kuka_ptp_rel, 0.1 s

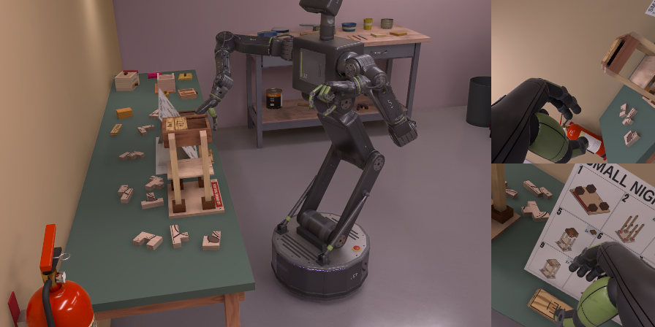R joints 99 51 -119 111 45 -55 106, 524 -211 152, 6 22 -97, 94 -35 -2, 58, tips 15 11 125, 21 83 126, 4 84 125, -13 84 121, -28 86 109. L joints -1 49 47 128 82 -71 -29, 411 388 388, 68 0 -73, -61 55 -57, 33, tips 15 -23 124, 24 -71 125, 6 -71 125, -10 -40 66, -21 -39 59. Torso joints 455. Base. Camera 1465 1527 952, -49 -75 -44, -83 56 -3

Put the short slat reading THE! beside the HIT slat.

R: PTP_REL {A1 -1.96, A2 -1.09, A3 -1.16, A4 -1.27, A5 -2.63, A6 -0.42, A7 1.45}
R: GRIP(57.8)
L: GRIP(33.3)
